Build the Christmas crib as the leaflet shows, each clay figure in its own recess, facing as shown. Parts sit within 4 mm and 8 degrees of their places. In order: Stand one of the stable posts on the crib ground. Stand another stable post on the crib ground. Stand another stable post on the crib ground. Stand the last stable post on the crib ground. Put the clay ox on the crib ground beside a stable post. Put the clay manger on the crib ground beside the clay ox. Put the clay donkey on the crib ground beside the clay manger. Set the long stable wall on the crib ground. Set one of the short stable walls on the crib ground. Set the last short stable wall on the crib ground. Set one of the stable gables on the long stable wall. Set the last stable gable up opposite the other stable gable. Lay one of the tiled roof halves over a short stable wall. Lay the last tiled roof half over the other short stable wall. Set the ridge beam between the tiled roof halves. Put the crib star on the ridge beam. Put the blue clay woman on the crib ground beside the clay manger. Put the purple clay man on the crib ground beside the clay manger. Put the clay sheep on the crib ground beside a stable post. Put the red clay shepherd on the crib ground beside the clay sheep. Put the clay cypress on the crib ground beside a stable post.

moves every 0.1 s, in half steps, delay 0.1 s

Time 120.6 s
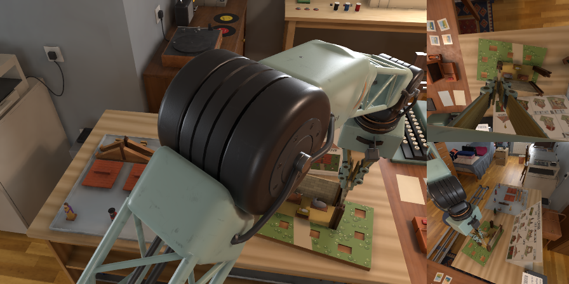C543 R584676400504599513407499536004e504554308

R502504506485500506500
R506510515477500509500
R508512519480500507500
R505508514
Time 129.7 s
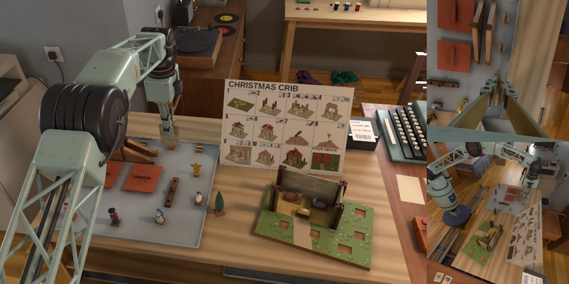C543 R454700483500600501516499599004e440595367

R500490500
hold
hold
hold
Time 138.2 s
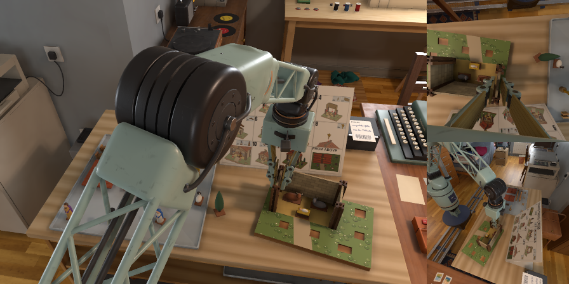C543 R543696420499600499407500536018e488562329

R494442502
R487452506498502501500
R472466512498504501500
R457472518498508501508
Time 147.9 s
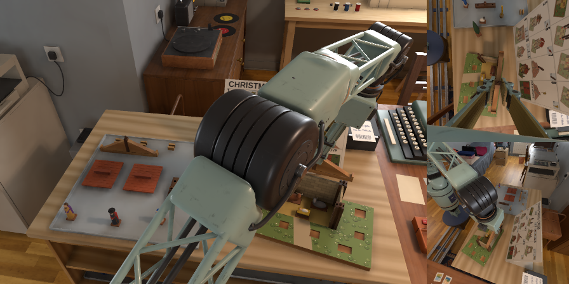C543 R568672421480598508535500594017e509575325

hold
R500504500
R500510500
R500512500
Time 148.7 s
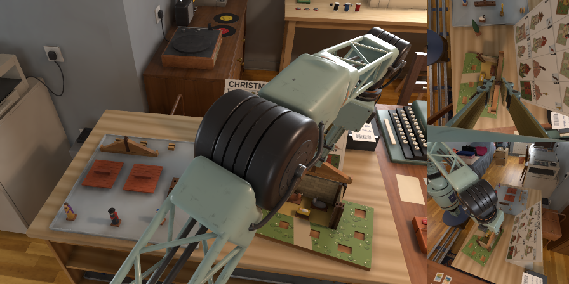C543 R568675421480598507535500594017e510576325

R500512500
R500506500
hold
hold
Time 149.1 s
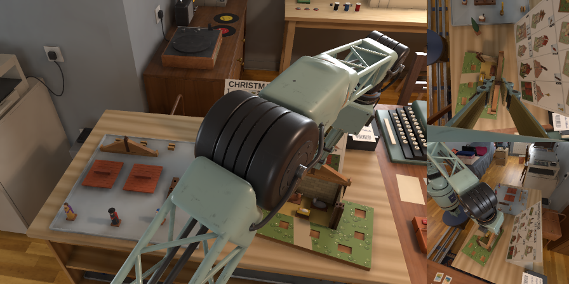C543 R568677421480598507535500594017e510576325

hold
R500500500500500500513
hold
hold
hold
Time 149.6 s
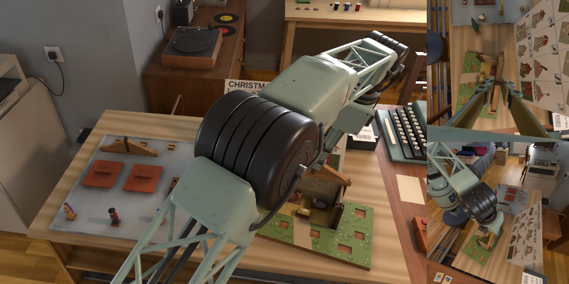C543 R568677421480598507535500594030e510576325

R502494499
R504478499
R508460497
R509450496
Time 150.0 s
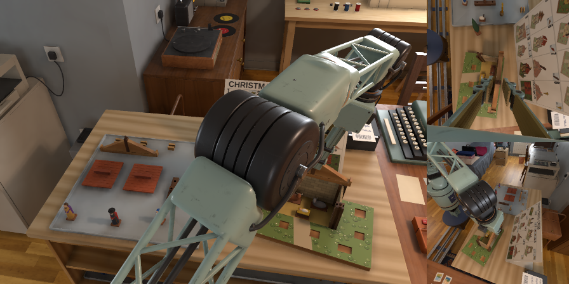C543 R569673421481598508535500593030e510576325

R503456498
R492466503
R473478510497500500506
R448484517
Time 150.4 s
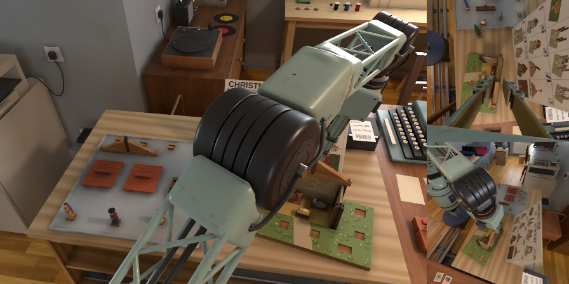C543 R569665421481598508536500593030e509575324

R424488527499498498500
R405490533499496496500
R395496538499496496500
R391504540499496496500
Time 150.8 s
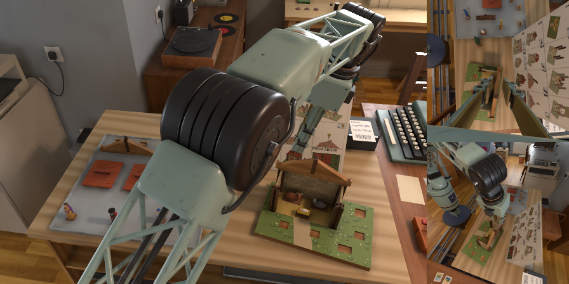C543 R549663428483598506534500594036e496566326

R393508539499496496500
R392508542499494496500
R391510543499494496500
R391514543499494496500
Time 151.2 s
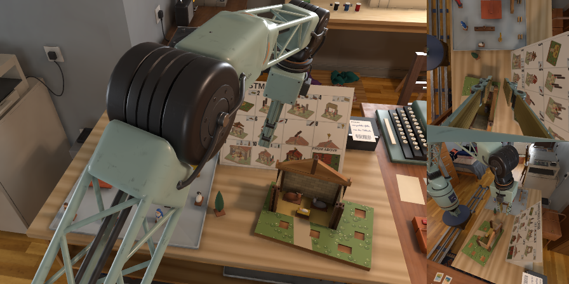C543 R530665435486599505531499595036e486561329

R391514540499496496500
R394516541499496496500
R392516542498494497500
R392518542498494497500
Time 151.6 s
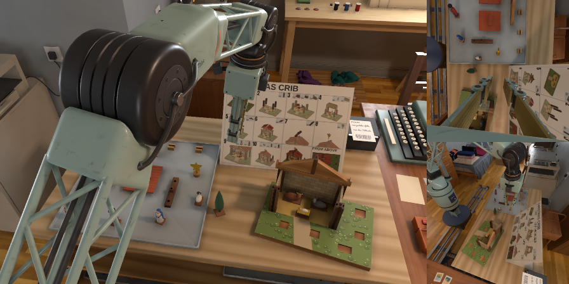C543 R505669444490599503527499596036e469558335

R392516542499496496500
R392516542500496497500
R392516542500494497500
R392518542499494496500
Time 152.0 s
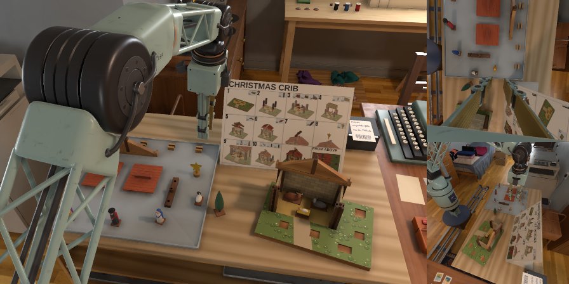C543 R483672453494600502523500597036e456560341

R390514541499494496500
R390514541500496497500
R394516541500496497500
R392518542500494497500
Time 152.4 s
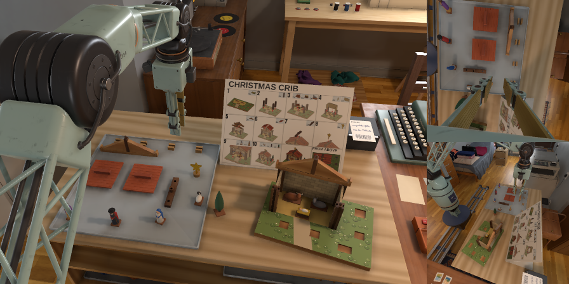C543 R463675460497600501521500598036e446563346

R390516541499494496500
R391516540498496497500
R394518541499496498500
R394520541
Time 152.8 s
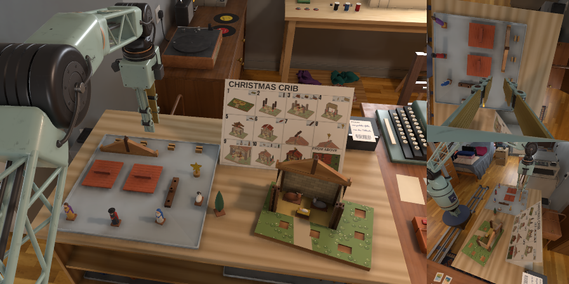C543 R438678470501600499517501599036e430572355

R397524538
R409528535
R428530526
R449530519
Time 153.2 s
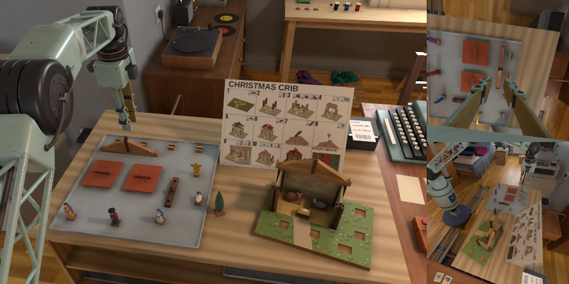C543 R419684477501600499516501599036e419581361

R472530512
R489532505
R497528502
R500516500
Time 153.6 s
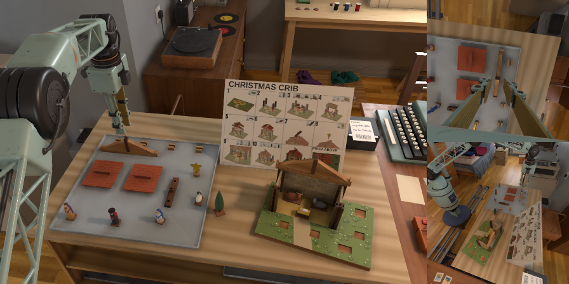C543 R415690478500600499516501599036e418584362

hold
hold
hold
R499516498
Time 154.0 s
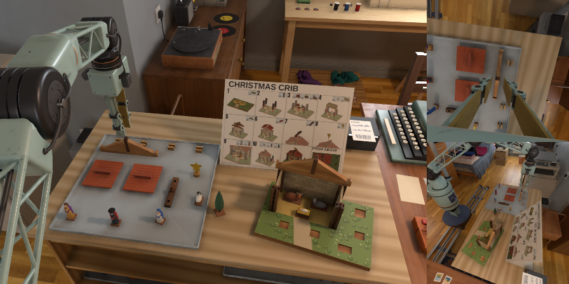C543 R415691478500600500516500599036e418584362

R499536498502500499500
R497556500
R497560500
R500552500
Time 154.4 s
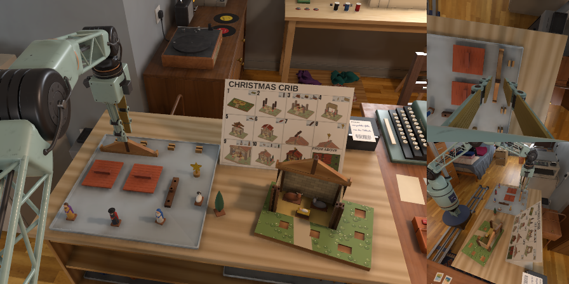C543 R415700478500600500516500599036e417586363

R502534499
R500518500
R500510500
hold
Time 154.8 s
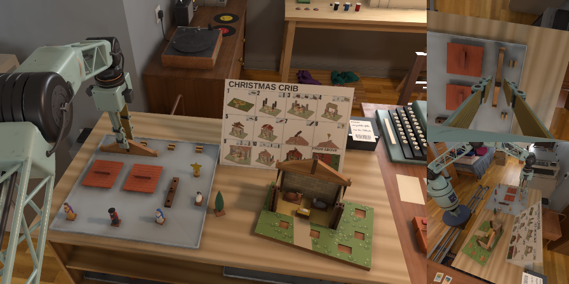C543 R415705478500600500516500599036e417588364

hold
R500500500500498500464
hold
R500500500500500500500
hold
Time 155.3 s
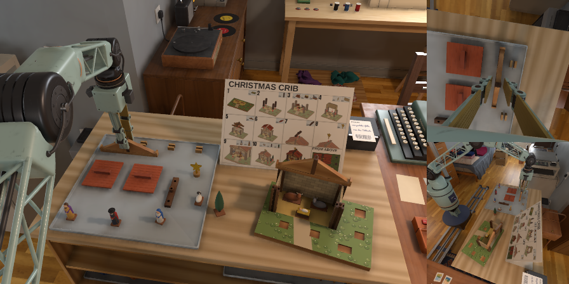C543 R415706478500600500515500599031e417588364

hold
hold
hold
R500492500
R500484500
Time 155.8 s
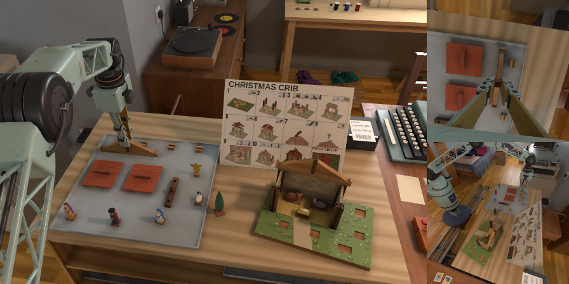C543 R415705478500600500516500599017e417588364

R500472500
R500466500
R500468500
R500476500
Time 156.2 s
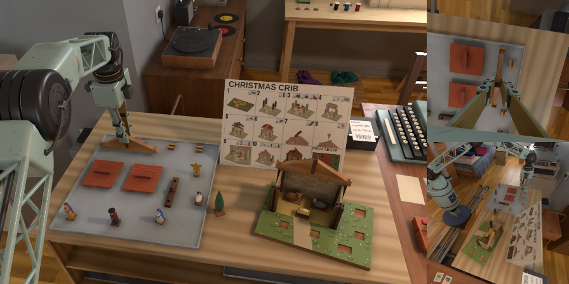C543 R415699478500600501516499599017e417585363

R500488500
hold
hold
hold
R502490499
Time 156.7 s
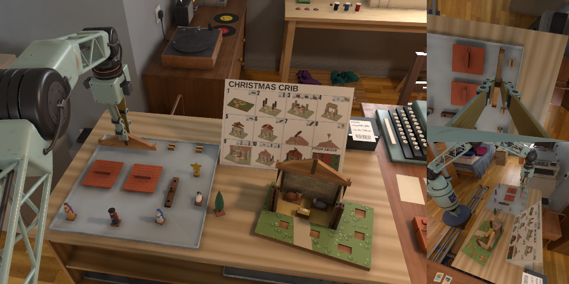C543 R415698478500600500516500599017e417585363

R508478497
R522468489
R541466481
R562466471498502501500
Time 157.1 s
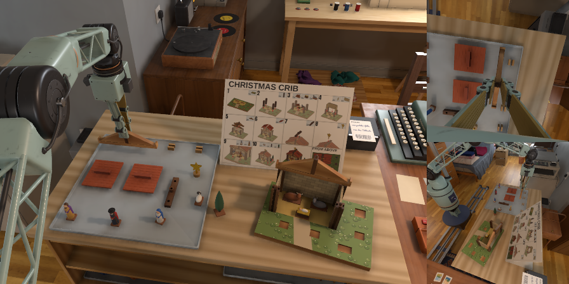C543 R418693477501600501516499599017e420581360

R581462462498504501500
R592466457498504501500
R597468453498504501500
R599472452497504500500
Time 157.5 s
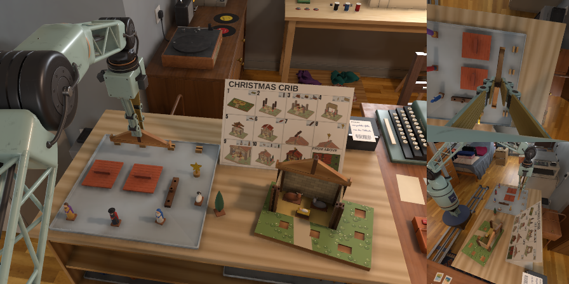C543 R434686469499600501518499598017e430570353

R597472451497506500500
R596474452498506497500
R597476451498504497500
R597478451499504498500
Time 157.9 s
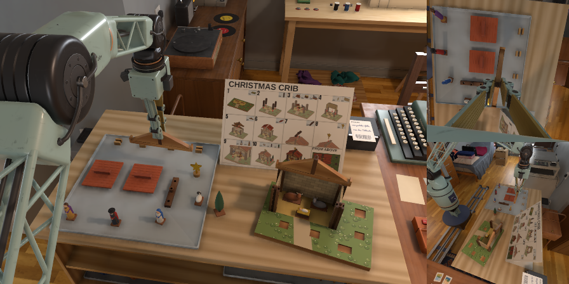C543 R454681459499600501522499598017e440561345

R599480450497506500500
R597478451497506500500
R597480451497504500500
R599480450499504498500
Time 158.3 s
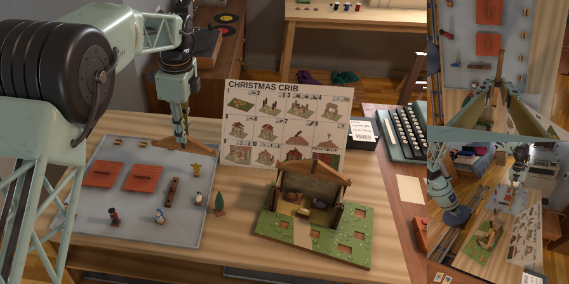C543 R472677450499600501525500597017e448556340

R599482450499504498500
R597482451499506498500
R597484451496506498500
R598482448
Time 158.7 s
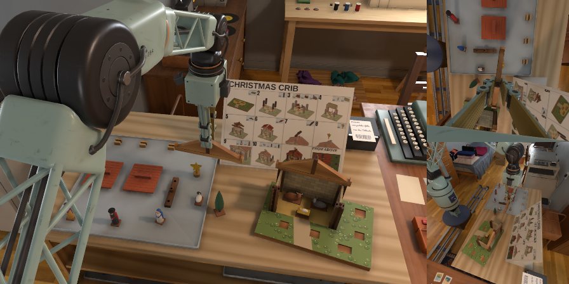C543 R495673438499600501528500596017e461551331

R598486448499504498500
R598486448499506498500
R598486448499506498500
R598488448
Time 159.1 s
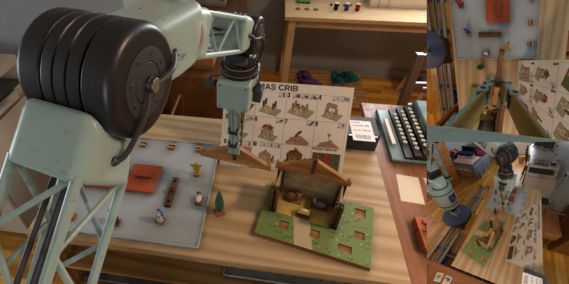C543 R513670429499600501531500595017e468549326

R597486446499504498500
R597488446499506498500
R597492443
R597496443
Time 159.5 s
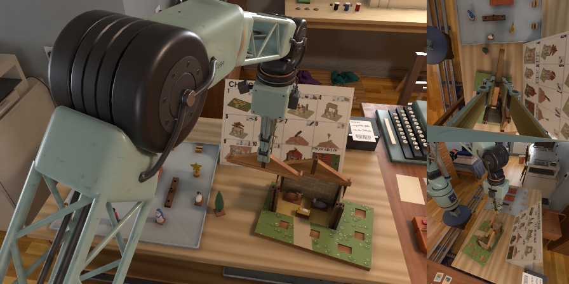C543 R533668418498600500534500594017e478548320

R593498444499502498500
R583502448
R571508455
R550512467
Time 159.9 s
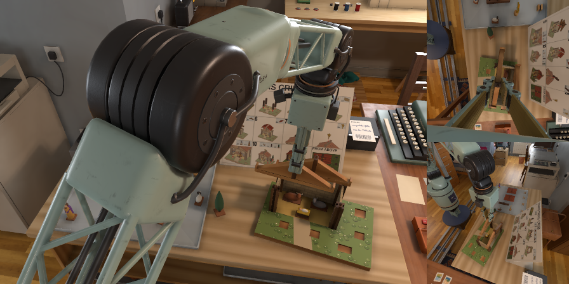C543 R552667407498600500536500593017e488549314

R533516477
R515520490
R507522495
R500514500
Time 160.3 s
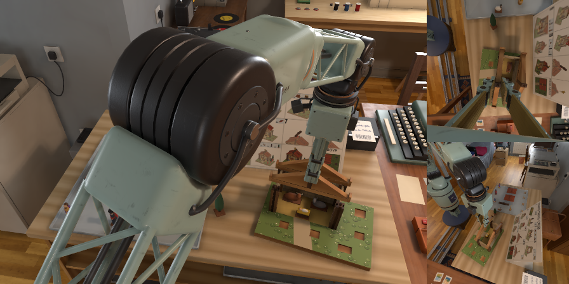C543 R560671402498600500536501593017e493550313

R500506500
hold
R500500500
hold
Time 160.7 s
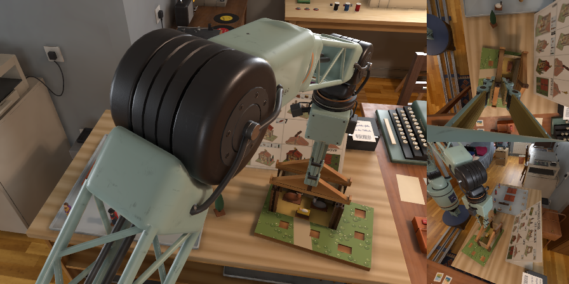C543 R560673402499600500536501593017e493550313

R500504500
R500508500
R500512500
R500512500
R500512500
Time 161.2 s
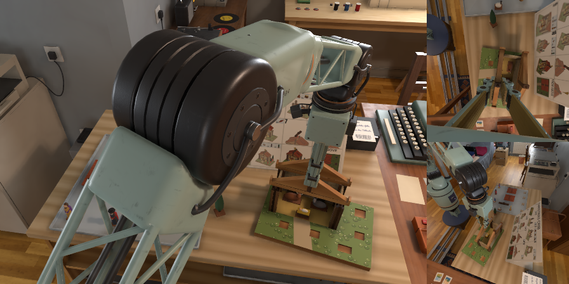C543 R560674402499600500536501593017e493551313

R500512500
R500510500
R500510500
R500506500
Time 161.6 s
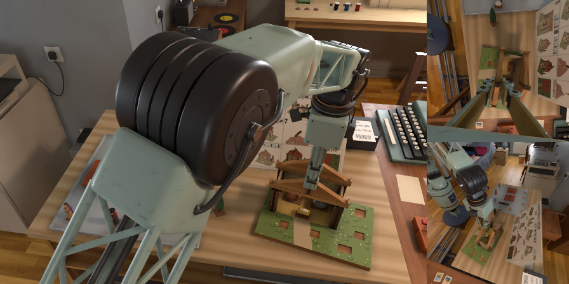C543 R560677402499600500536501593017e493552314

hold
hold
R500500500
R500500500500500500513
hold
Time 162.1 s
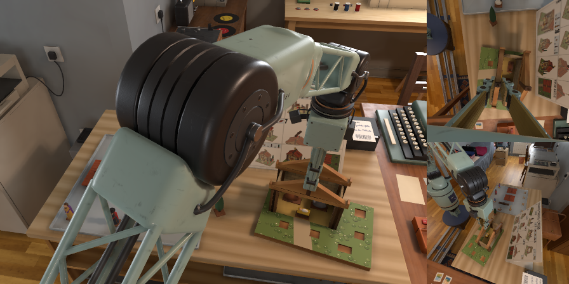C543 R560677402499600500536501593017e493552314

hold
hold
hold
R500486500
